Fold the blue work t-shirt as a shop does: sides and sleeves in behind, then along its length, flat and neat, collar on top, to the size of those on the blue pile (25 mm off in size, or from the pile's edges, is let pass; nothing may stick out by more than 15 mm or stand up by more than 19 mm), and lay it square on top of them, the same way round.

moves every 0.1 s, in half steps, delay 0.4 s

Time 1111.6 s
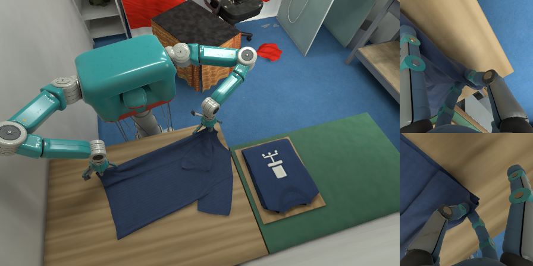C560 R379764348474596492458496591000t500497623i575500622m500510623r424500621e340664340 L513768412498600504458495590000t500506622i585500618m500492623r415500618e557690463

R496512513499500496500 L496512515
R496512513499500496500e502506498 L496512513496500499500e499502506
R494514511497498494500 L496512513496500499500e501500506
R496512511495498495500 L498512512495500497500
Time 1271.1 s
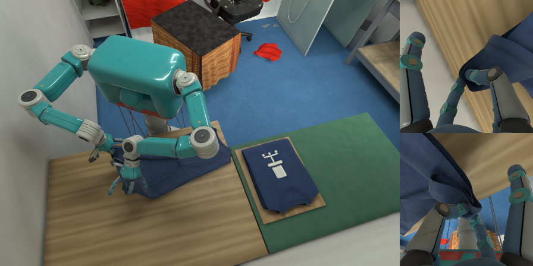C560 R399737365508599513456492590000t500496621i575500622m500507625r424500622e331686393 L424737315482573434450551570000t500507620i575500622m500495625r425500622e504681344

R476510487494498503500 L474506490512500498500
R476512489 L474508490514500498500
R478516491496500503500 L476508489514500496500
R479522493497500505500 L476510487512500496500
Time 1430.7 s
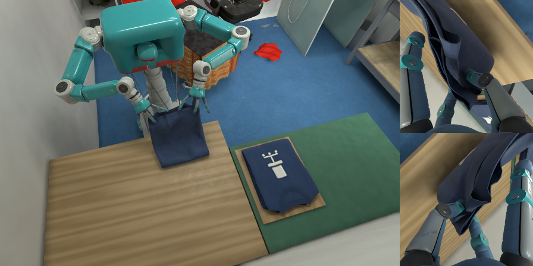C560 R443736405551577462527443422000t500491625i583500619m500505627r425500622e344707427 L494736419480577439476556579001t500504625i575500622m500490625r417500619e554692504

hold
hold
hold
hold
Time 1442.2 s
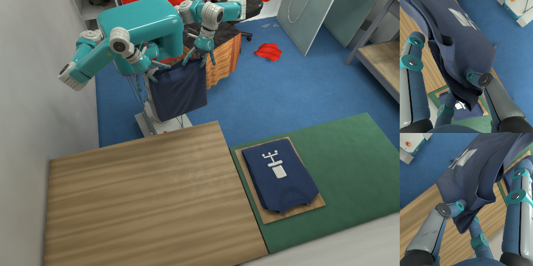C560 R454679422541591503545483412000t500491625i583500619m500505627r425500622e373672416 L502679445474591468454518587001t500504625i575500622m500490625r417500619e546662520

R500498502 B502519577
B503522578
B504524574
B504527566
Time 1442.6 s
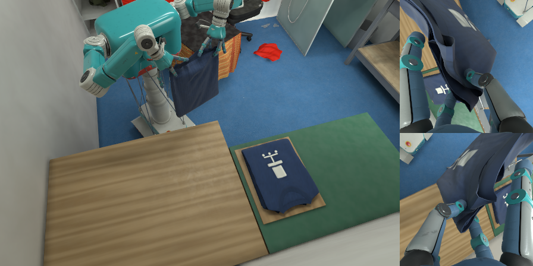C560 R475679430540591512563483424000t500491625i583500619m500505627r425500622e398672408 L517679463482591463437518576001t500504625i575500622m500490625r417500619e544662546

B504530559
B503533555
B502535550
B502538545
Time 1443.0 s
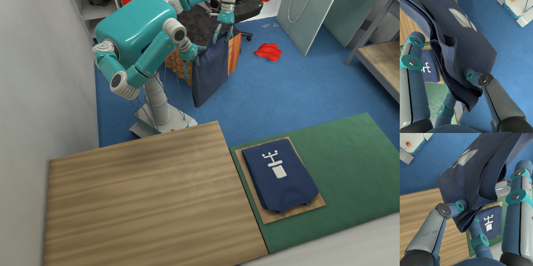C560 R499679446535591522580483443000t500491625i583500619m500505627r425500622e430672404 L531679489492591460420518557001t500504625i575500622m500490625r417500619e536662575

B502540540
B502542529
B501544517
L497496496 B500545511
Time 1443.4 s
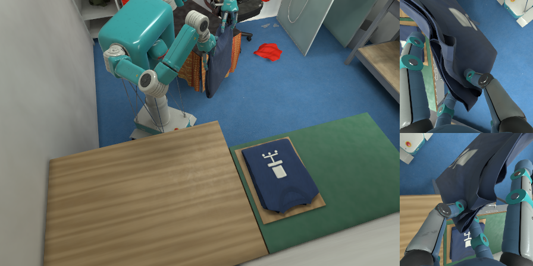C560 R517679464529591529591483463000t500491625i583500619m500505627r425500622e462672408 L539679513501591459409518537001t500504625i575500622m500490625r417500619e522662600

B499546507
R494496501 B498547504
B501547503
B506547503
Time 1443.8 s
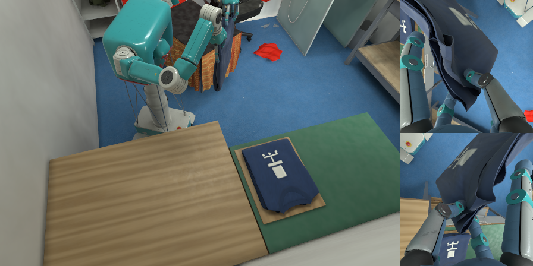C560 R526679474525591532595483473000t500491625i583500619m500505627r425500622e474672411 L542679525505591459405518527001t500504625i575500622m500490625r417500619e517662608

B514547489
L504500497500500502500 B521547481
R497496494500502500500 B527547479
B533546478
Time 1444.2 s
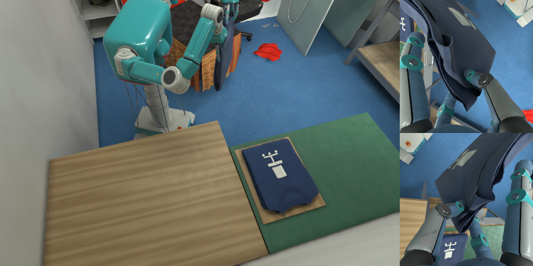C560 R527679476525591533596483476000t500491625i583500619m500505627r425500622e478672412 L541679528507591460405518524001t500504625i575500622m500490625r417500619e515662610

B539546479
B544545479
B549544479
L496496501 B555543478
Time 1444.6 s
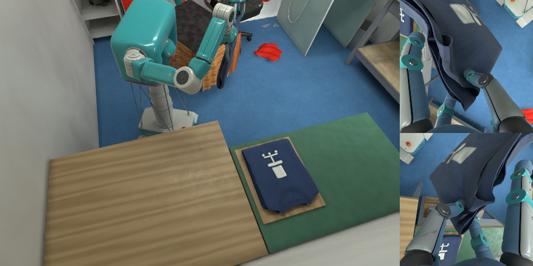C560 R538679476524591534596483477000t500491625i583500619m500505627r425500622e490672411 L552679528507591460404517522001t500504625i575500622m500490625r417500619e523662610

B559542478
B563541478
B566540479
B568539479
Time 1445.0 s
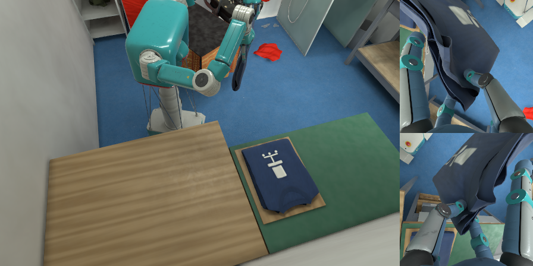C560 R558679473524591533596483477000t500491625i583500619m500505627r425500622e510672407 L571679525507591460404517522001t500504625i575500622m500490625r417500619e542662606

B569537478
B570536478
B570535478
B570534479
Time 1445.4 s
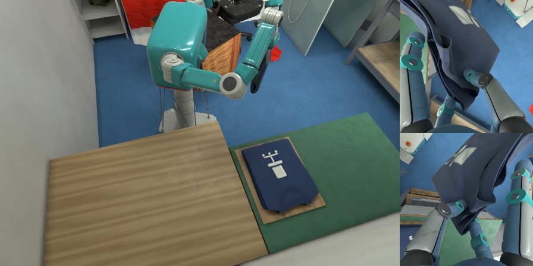C560 R586679468524591534596483478000t500491625i583500619m500505627r425500622e538672402 L599679520507591460404517521001t500504625i575500622m500490625r417500619e570662601

B568533479
B566532478
B564530477
B560529478
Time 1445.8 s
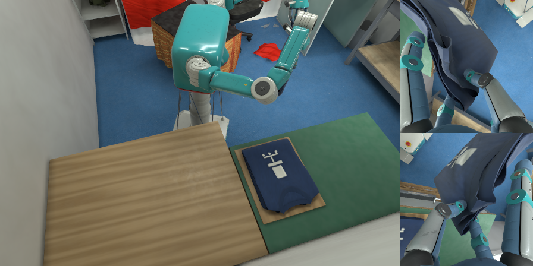C560 R616679462524591534596483478000t500491625i583500619m500505627r425500622e569672396 L630679514508591460404517521001t500504625i575500622m500490625r417500619e600662595

B556529478
B551528478
B546527477
L494496499 B541526477
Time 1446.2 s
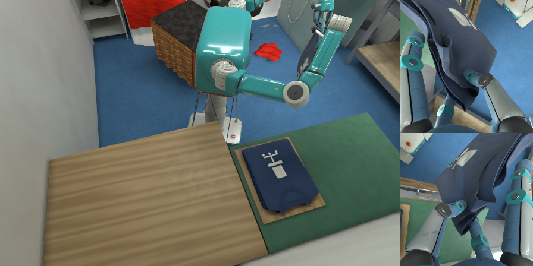C560 R646679457524591534596483478000t500491625i583500619m500505627r425500622e598672391 L659679509508591460404517521001t500504625i575500622m500490625r417500619e629662590

B534526477
B527525477
B521525477
B514525477
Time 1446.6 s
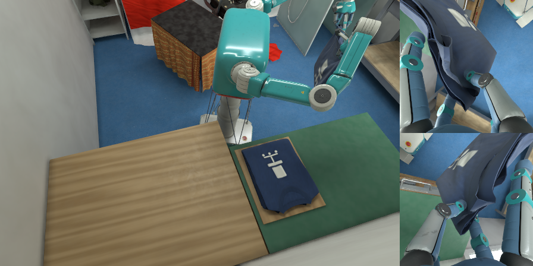C560 R669679453524591534596483479000t500491625i583500619m500505627r425500622e621672387 L682679505508591460404517520001t500504625i575500622m500490625r417500619e651662586

B507525477
hold
hold
hold
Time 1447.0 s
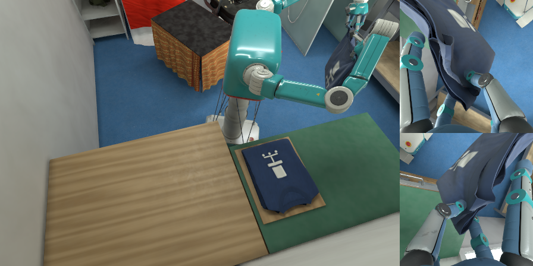C560 R683679451524591534596483479000t500491625i583500619m500505627r425500622e636672385 L695679503508591460404517520001t500504625i575500622m500490625r417500619e666662584

hold
L501498504
hold
hold
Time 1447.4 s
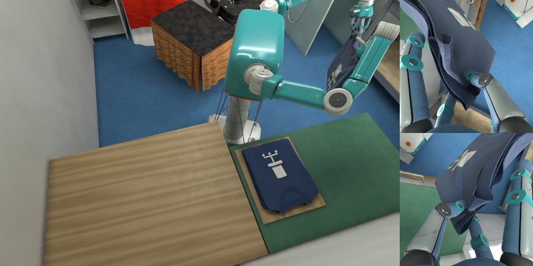C560 R682679446525591533595483475000t500491625i583500619m500505627r425500622e632672382 L696679497506591460405517525001t500504625i575500622m500490625r417500619e670662580

hold
hold
hold
B500500500
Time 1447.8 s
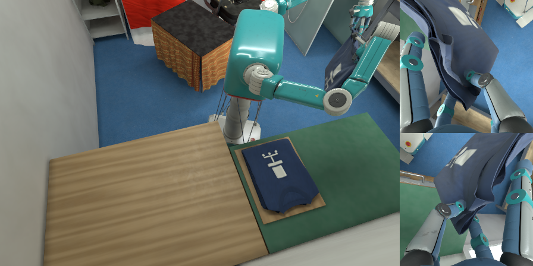C560 R682679446525591533595483475000t500491625i583500619m500505627r425500622e632672383 L697679498506591459405517525001t500504625i575500622m500490625r417500619e670662580

hold
hold
hold
B498500497
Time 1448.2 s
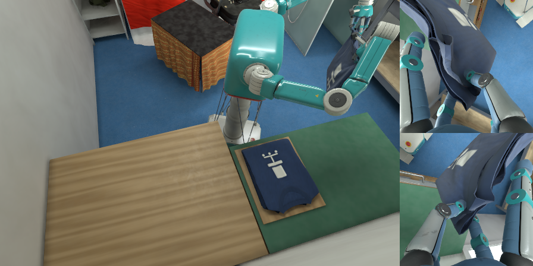C560 R682679446525591533595483475000t500491625i583500619m500505627r425500622e632672383 L697679498506591459405517524001t500504625i575500622m500490625r417500619e670662580

B499500490
B500500480
B500500469
R494496499 L494496499 B500499461
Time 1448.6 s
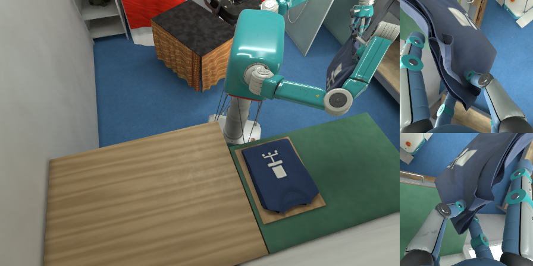C560 R682679446525591533595483475000t500491625i583500619m500505627r425500622e632672382 L697679498506591459405517524001t500504625i575500622m500490625r417500619e670662580

B501497456
L502498498 B502496449
R502498498 B503494442
B503492437
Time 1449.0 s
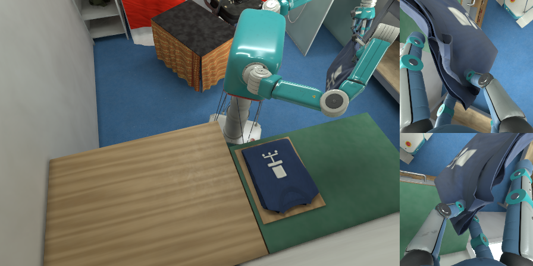C560 R679679440527591531593483469000t500491625i583500619m500505627r425500622e623672379 L697679491503591459406517531001t500504625i575500622m500490625r417500619e677662573

B503490435
B503487432
R500498498 L500498498 B503485430
L498498498 B503482429
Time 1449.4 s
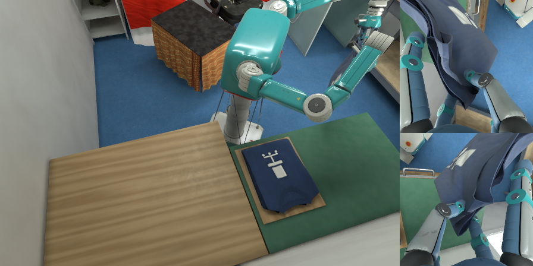C560 R671679427531591527588483456000t500491625i583500619m500505627r425500622e609672375 L696679474498591459412517543001t500504625i575500622m500490625r417500619e687662560

B503479429
B503476431
B503473434
B503470438
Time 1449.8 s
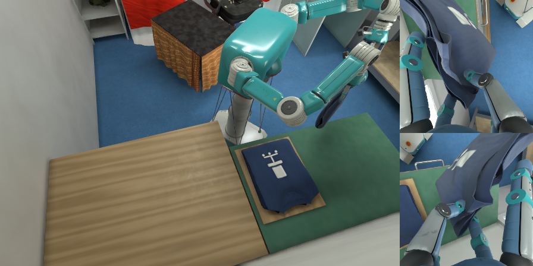C560 R655679408536591519576483437000t500491625i583500619m500505627r425500622e583672371 L691679449489591461424517562001t500504625i575500622m500490625r417500619e701662534

B502467445
B502464452
B502460457
B501458461
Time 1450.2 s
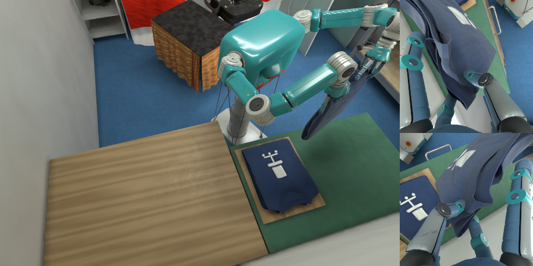C560 R634679392540591509557483420000t500491625i583500619m500505627r425500622e555672374 L678679422479591465442517580001t500504625i575500622m500490625r417500619e710662502

B500456467
B499453475
B498451483
B498449488
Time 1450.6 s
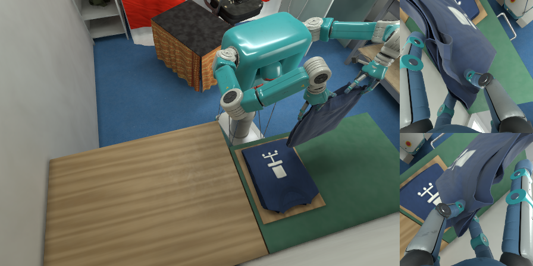C560 R613679381541591500539483409000t500491625i583500619m500505627r425500622e532672381 L663679401472591470461517590001t500504625i575500622m500490625r417500619e712662472

B497448489
B496447498
L503496506 B497447498
B506448482
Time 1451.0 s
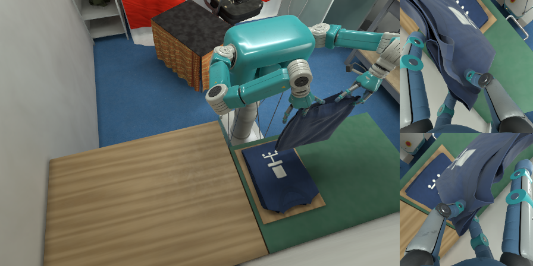C560 R600679376541591495526483405000t500491625i583500619m500505627r425500622e520672388 L652679389468591474473517595001t500504625i575500622m500490625r417500619e710662454

B522447480
B537448494
B543450497
B540450498
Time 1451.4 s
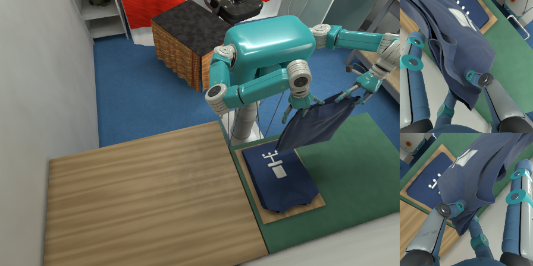C560 R599679377540591494525483405000t500491625i583500619m500505627r425500622e519672388 L652679389468591474474517595001t500504625i575500622m500490625r417500619e710662452

B531450505
R495494509 B516449515
hold
hold
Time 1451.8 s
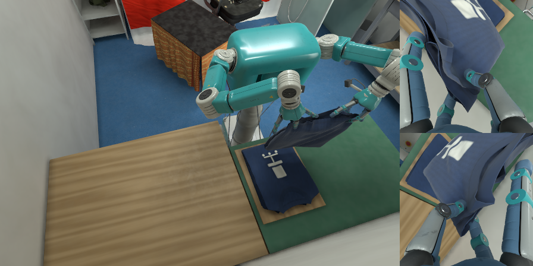C560 R589679358540591490514483402000t500491625i583500619m500505627r425500622e510672379 L643680364465591479486517598001t500504625i575500622m500490625r417500619e708662418

hold
hold
hold
hold
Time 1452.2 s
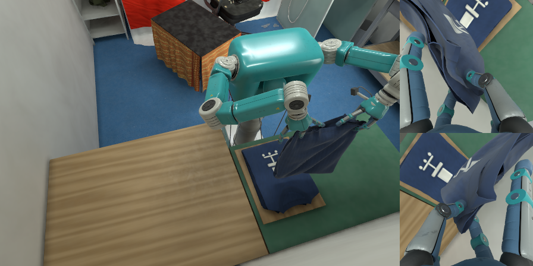C560 R596680354540591492520483403000t500491625i583500619m500505627r425500622e517672371 L649679363466591477480517596001t500504625i575500622m500490625r417500619e711662423

hold
hold
hold
B500500500
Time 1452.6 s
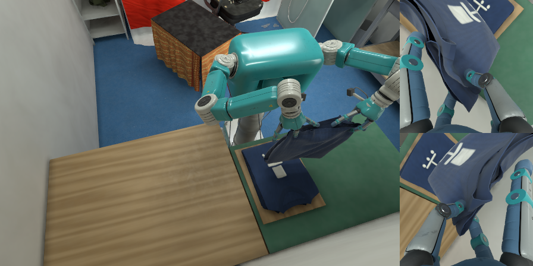C560 R589679353540591490513483402000t500491625i583500619m500505627r425500622e511672376 L642680359465591479486517598001t500504625i575500622m500490625r417500619e708662416

hold
hold
R507498503500498500500 L507496503500498500500
hold
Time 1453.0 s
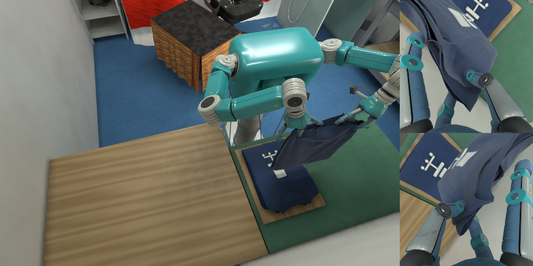C560 R592679354540591491516483403000t500491625i583500619m500505627r425500622e513672374 L645679362465591478483517597001t500504625i575500622m500490625r417500619e709662419

hold
R495494505 L495494505
R494496501500502500500 L496496501
L498498498500502500500
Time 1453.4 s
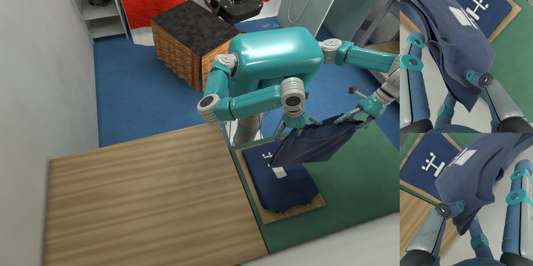C560 R592679354540591491517483403000t500491625i583500619m500505627r425500622e514672374 L645680361466591478483517597001t500504625i575500622m500490625r417500619e710662420

R498498500
hold
L498496502
hold
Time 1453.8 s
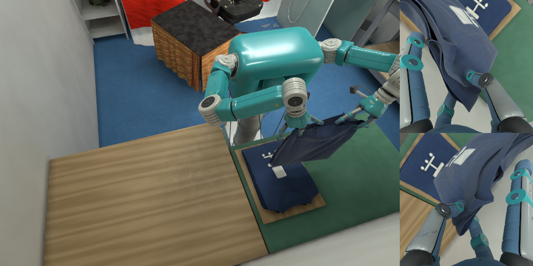C560 R592679354540591491516483403000t500491625i583500619m500505627r425500622e514672373 L645679362466591478482517597001t500504625i575500622m500490625r417500619e709662420

R498498502
hold
hold
hold
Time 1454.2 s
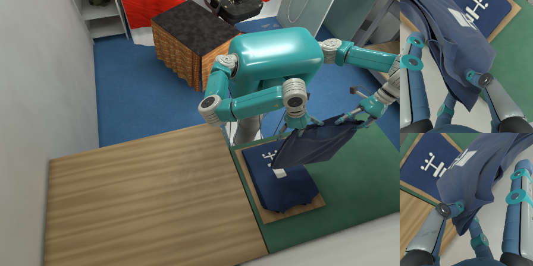C560 R592679354540591491516483403000t500491625i583500619m500505627r425500622e513672373 L645679362466591478483517597001t500504625i575500622m500490625r417500619e709662419

hold
hold
hold
hold
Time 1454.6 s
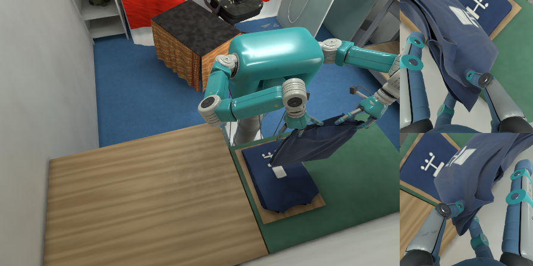C560 R592679354540591491516483403000t500491625i583500619m500505627r425500622e513672373 L645679361466591478483517597001t500504625i575500622m500490625r417500619e709662419

hold
hold
hold
hold
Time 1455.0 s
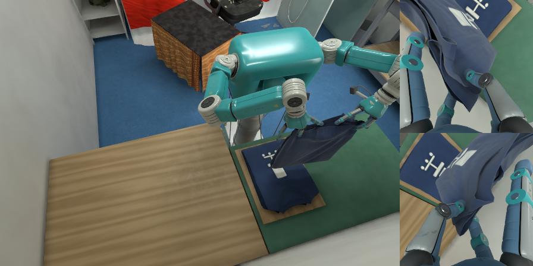C560 R592679354540591491516483403000t500491625i583500619m500505627r425500622e513672373 L645679361466591478483517597001t500504625i575500622m500490625r417500619e709662419

hold
hold
hold
hold
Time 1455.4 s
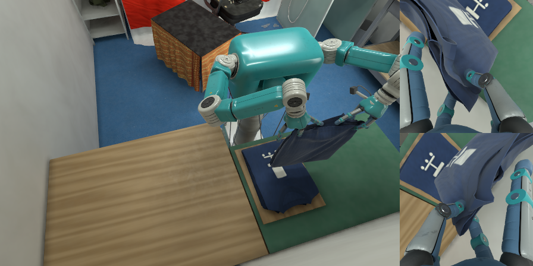C560 R592679354540591491516483403000t500491625i583500619m500505627r425500622e513672373 L645679361466591478483517597001t500504625i575500622m500490625r417500619e709662419

hold
hold
hold
hold
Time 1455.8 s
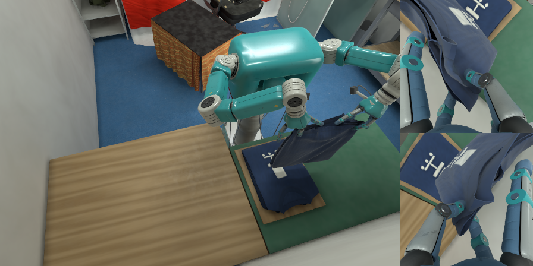C560 R592679354540591491516483403000t500491625i583500619m500505627r425500622e513672373 L645679361466591478483517597001t500504625i575500622m500490625r417500619e709662419

hold
hold
hold
hold
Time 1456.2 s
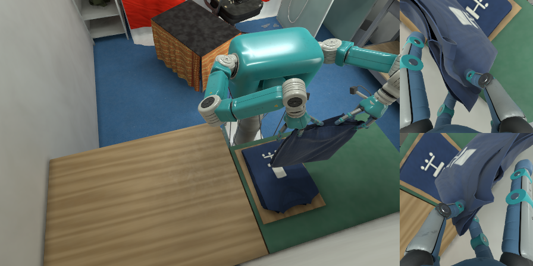C560 R592679354540591491516483403000t500491625i583500619m500505627r425500622e513672373 L645679361466591478483517597001t500504625i575500622m500490625r417500619e709662419

R497496505 L499496504
R495496507 L497496507
R495498507 L495496509500498500500
R493498507500498500500 L494496511
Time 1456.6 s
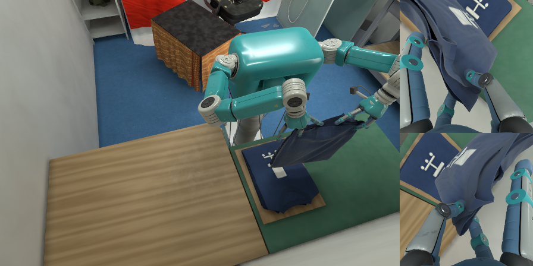C560 R592679354540591491516483403000t500491625i583500619m500505627r425500622e513672373 L645679361466591478483517597001t500504625i575500622m500490625r417500619e709662419

R491498509 L492498513
R490498512502498500500 L490498516500498500500
R488498514502496502500 L488498516502498500500
R484498515 L487498518502498500500
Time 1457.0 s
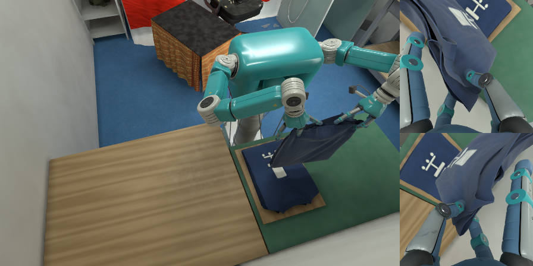C560 R591679355540591491516483403000t500491625i583500619m500505627r425500622e512672373 L644679362466591478482517597001t500504625i575500622m500490625r417500619e709662419

R484500515502498500500 L485500520502498502500
R482500517502496500500 L483498523500496502500
R483500519502496502500e477496508 L483500523502496500500
R483502519502496502500e473490510 L483500523502496500500
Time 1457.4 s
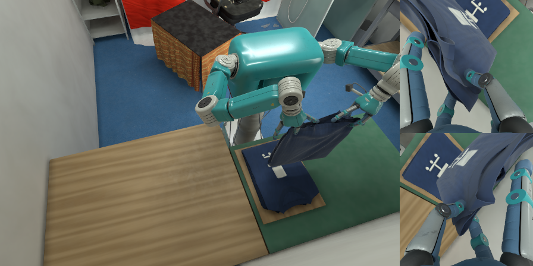C560 R589680357540591492519484403000t500491625i583500619m500505627r425500622e511673374 L642680365466592478481516597001t500504625i575500622m500490625r417500619e709661420

R481502519502496500500e473492510 L483502525
R481502519502496500500 L483502525500498500500
R483504519502496502500 L483502523502496500500
R483504519502496502500 L481502523502496500500
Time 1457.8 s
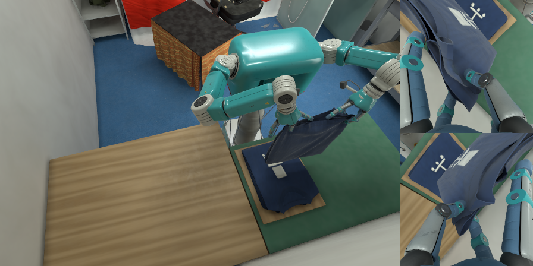C560 R584681361539592495522485403000t500491625i583500619m500505627r425500622e505672375 L638680370466592478478515596001t500504625i575500622m500490625r417500619e709661420

R481502519502496500500 L481502523502496500500
R481502519502496500500 L483502523
R483504519502496502500 L483502523502498502500
R483504519502498502500 L483504521502496502500
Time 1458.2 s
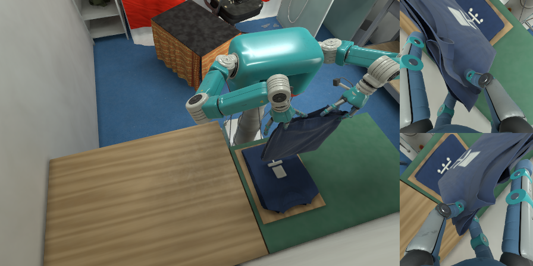C560 R581682364539592497524487404000t500491625i583500619m500505627r425500622e501673376 L634681374467592478476514596001t500504625i575500622m500490625r417500619e709660420

R483504519 L483504521
R483506519502500502500 L481504521502500500500
R483506519504500501500 L481504521
R483506519 L483506521502500502500
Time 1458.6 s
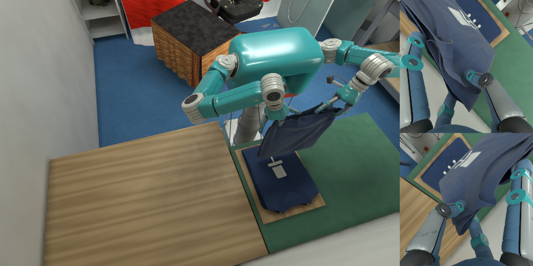C560 R577683368539592500527488404000t500491625i583500619m500505627r425500622e498674378 L630683379467592479474512596001t500504625i575500622m500490625r417500619e709659420

R482506517502500500500 L483508521502500502500
R482508517502500502500 L481508521504500501500
R483508519504500501500 L481510519
R485510518 L483510519502500500500
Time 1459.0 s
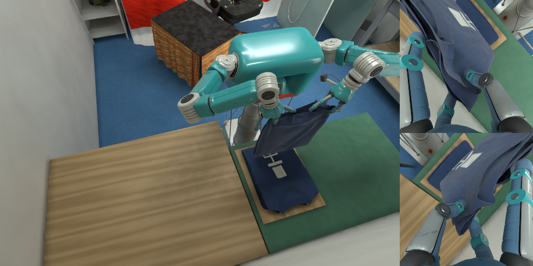C560 R573685371538592502527490404000t500491625i583500619m500505627r425500622e494675379 L626684383467592480473511596001t500504625i575500622m500490625r417500619e707659419

R485510518502500500500 L483510519502500500500
R485510518502500502500 L483510521502500502500
R485510518502500502500 L483512521504500501500
R487508518504500501500 L485512520e496496499
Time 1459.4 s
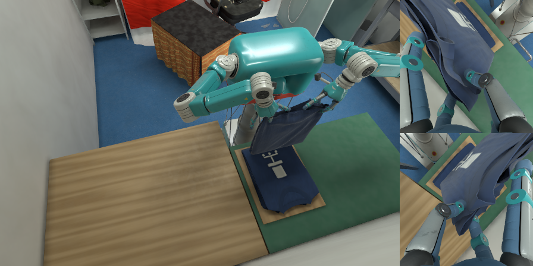C560 R569688375538592503527492404000t500491625i583500619m500505627r425500622e489677381 L622687387466592482473509596001t500504625i575500622m500490625r417500619e706659418

R487508518 L487512520502500500500
R489508518 L489508520502500502500
R491508518502500500500 L489508518502500502500
R492508515 L490508516
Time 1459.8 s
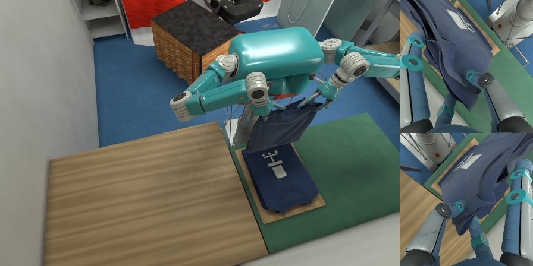C560 R566691379537593505527494404000t500491625i583500619m500505627r425500622e485679384 L618691392466593485473506596001t500504625i575500622m500490625r417500619e704659417

R492508513 L492508513
R494506511 L494506513502500500500
R496504511502500502500 L496506511
R495502509 L495504509
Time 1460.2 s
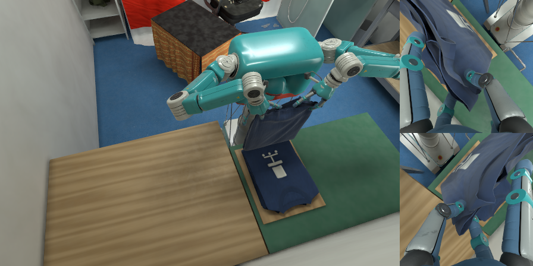C560 R564693382537593506527496404000t500491625i583500619m500505627r425500622e482679385 L616693395465593486473505596001t500504625i575500622m500490625r417500619e703659416

R497502507 L497502507
R497500505 L497500507
L499500504
hold
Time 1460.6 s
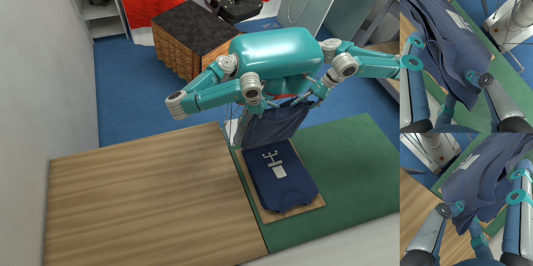C560 R563695384536593507527497404000t500491625i583500619m500505627r425500622e480680387 L614695397465593487473504596001t500504625i575500622m500490625r417500619e703659415

R500498502 L500498502
hold
hold
hold
